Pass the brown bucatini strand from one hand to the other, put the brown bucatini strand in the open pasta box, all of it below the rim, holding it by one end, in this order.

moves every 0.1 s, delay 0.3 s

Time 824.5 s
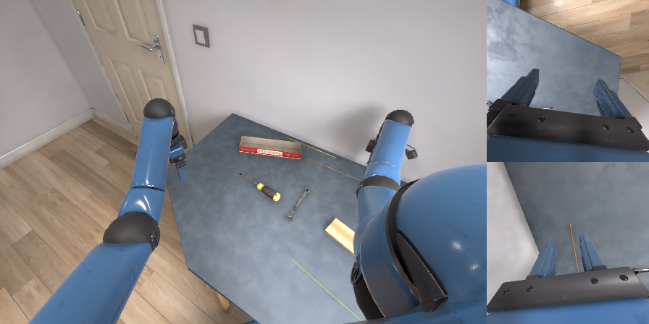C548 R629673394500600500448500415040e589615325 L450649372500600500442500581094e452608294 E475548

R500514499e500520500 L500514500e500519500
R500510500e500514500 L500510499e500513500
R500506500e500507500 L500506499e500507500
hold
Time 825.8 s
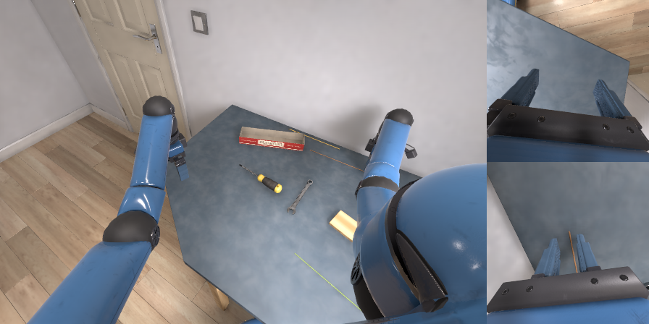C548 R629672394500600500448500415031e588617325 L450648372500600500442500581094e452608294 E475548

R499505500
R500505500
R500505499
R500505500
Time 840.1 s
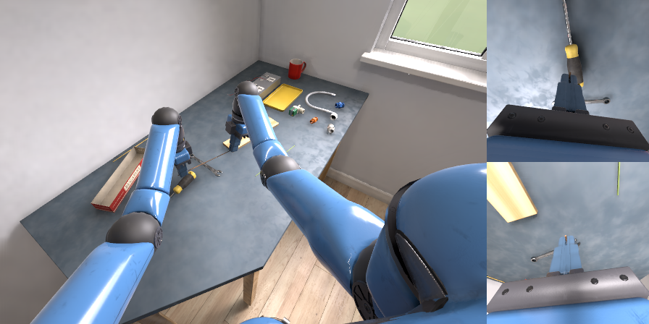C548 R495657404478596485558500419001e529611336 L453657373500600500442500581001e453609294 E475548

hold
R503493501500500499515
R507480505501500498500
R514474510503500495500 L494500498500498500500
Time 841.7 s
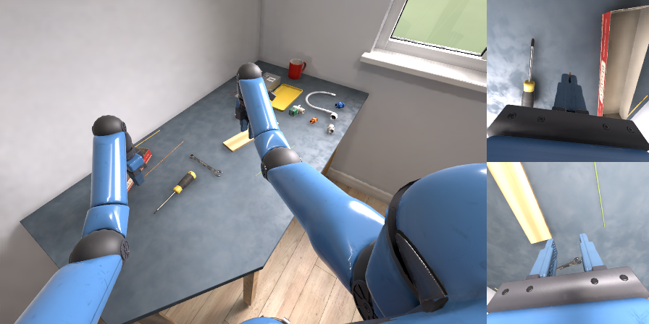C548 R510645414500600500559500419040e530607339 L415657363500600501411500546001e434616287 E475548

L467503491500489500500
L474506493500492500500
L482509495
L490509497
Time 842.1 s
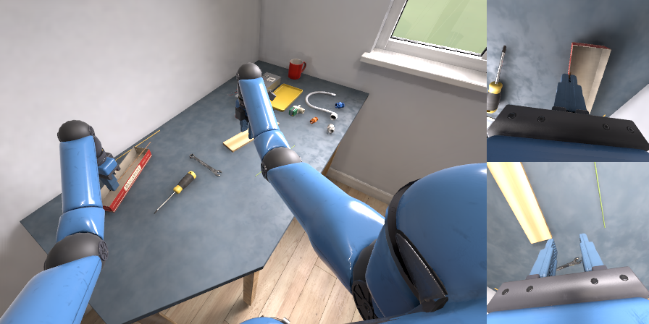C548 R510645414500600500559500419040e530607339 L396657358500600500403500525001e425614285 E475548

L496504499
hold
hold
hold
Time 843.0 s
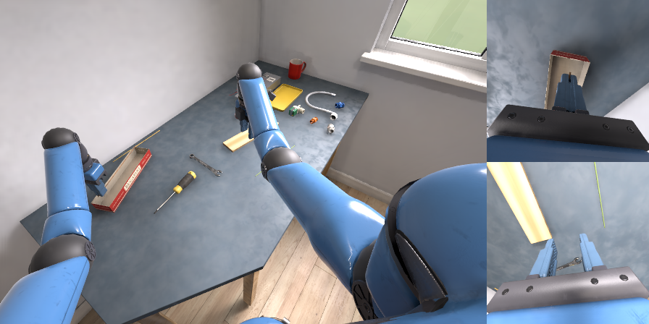C548 R510645414500600500559500419040e530607339 L387661355500600500402500518001e420613284 E475548

L501518500
L501515500
L501511499
L500507499
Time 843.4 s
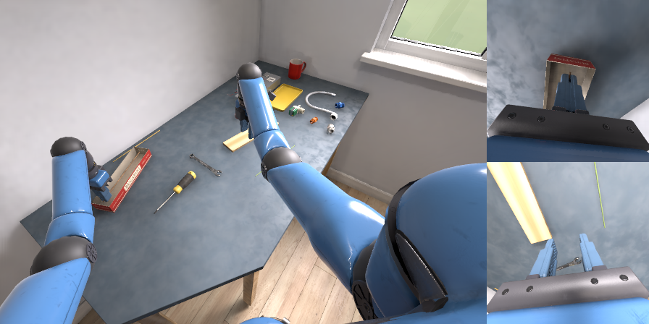C548 R510645414500600500559500419040e530607339 L387670355500600499402500519001e421615283 E475548

L500503500
hold
hold
hold
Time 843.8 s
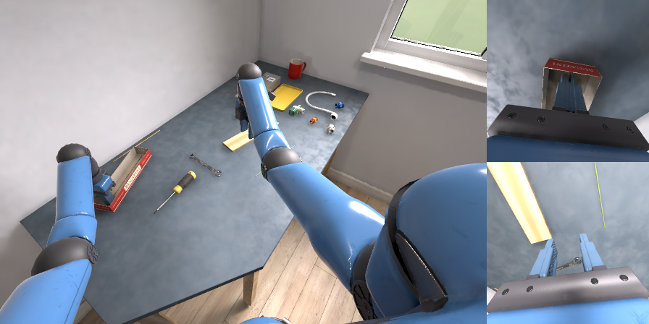C548 R510645414500600500559500419040e530607339 L387676355500600500402500519001e421615283 E475548

hold
L500500500500500500515
hold
hold
L500499499
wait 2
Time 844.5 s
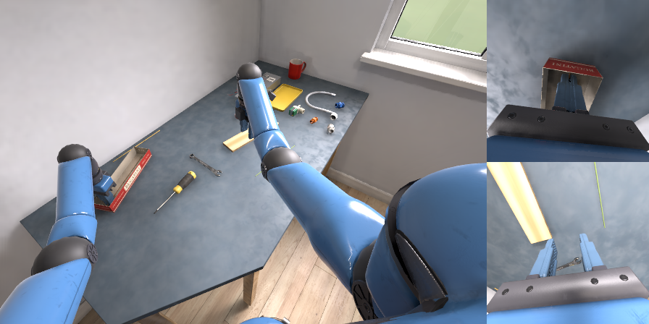C548 R510645414500600500559500419040e530607339 L387676356500600500402500519001e421615283 E475548

L500498500
L500488500
L500476500
L500465500
L501458499500500500524
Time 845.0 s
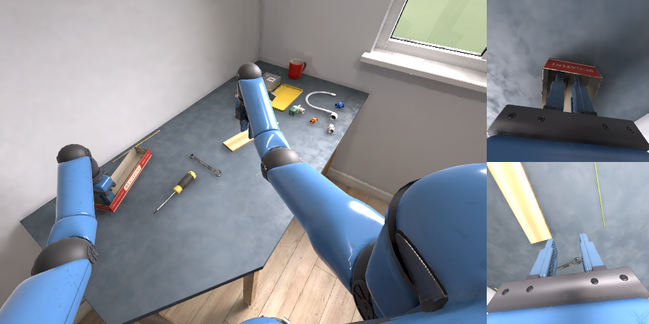C548 R510645414500600500559500419040e530607339 L387676355500600500402500519016e421615283 E475548

L500458500
L500462501
L500467501
L500474500
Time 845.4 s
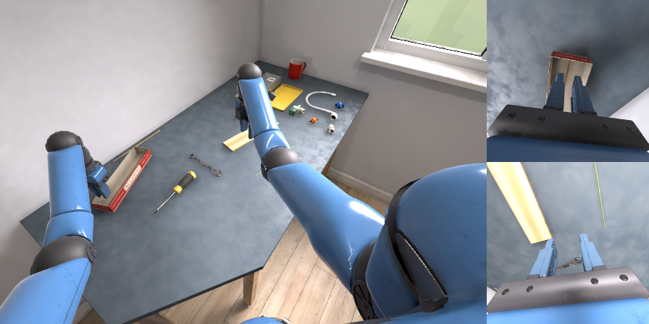C548 R510645414500600500559500419040e530607339 L387664356500600500402500519016e421614284 E475548

L500485500
hold
hold
hold
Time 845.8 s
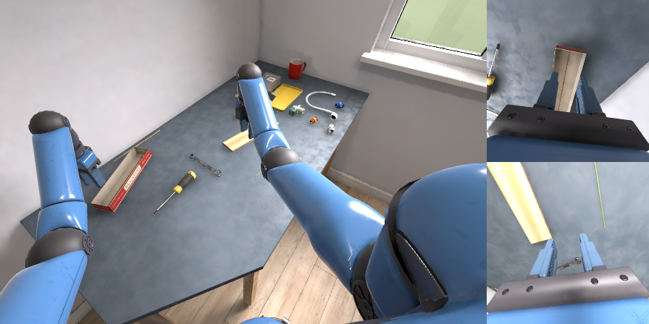C548 R510645414500600500559500419040e530607339 L387647356500600500402500519040e420610286 E475548

hold
L500499500
hold
hold
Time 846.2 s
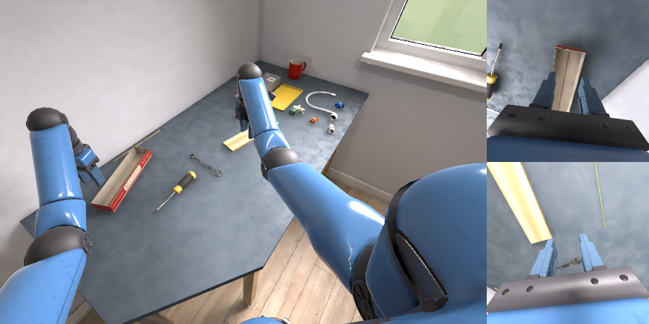C548 R510645414500600500559500419040e530607339 L387646356500600500402500519040e420609286 E475548

hold
hold
hold
hold
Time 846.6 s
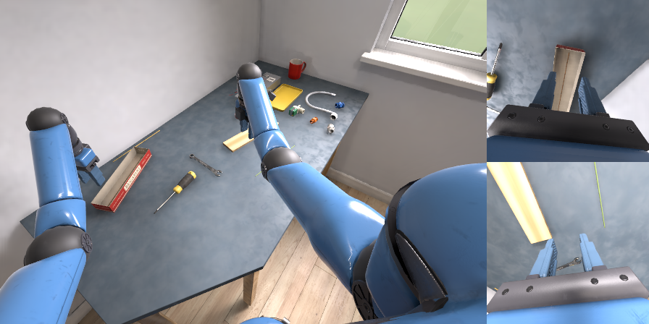C548 R510645414500600500559500419040e530607339 L387646356500600500402500519040e420609286 E475548

done
